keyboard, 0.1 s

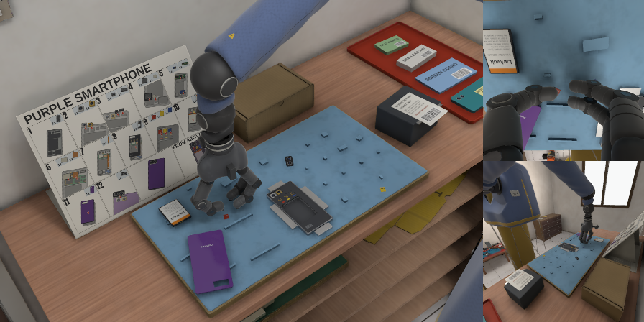R -108 995 920, 0 100 -1, 86 1 50, 17, tips 0 -21 158, 15 18 160, -15 18 160. Camera 1034, -5 68 73, 100 8 0

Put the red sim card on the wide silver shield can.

> x3 thumb 0 -1 2 index 0 3 2 middle 0 3 2
